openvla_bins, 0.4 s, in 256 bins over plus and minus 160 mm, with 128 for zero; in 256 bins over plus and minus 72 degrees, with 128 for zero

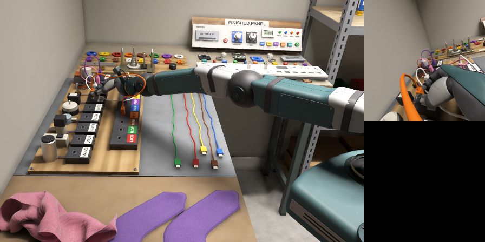R -308 -102 1257, -90 39 18, -4 -49 87, 4, tips 17 34 124, 15 61 125, 6 45 63. Base. Camera 608, 6 -87 -49

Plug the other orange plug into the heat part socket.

128 128 128 128 128 128 0 128 130 127 129 125 127 128 128 128 128 128 128
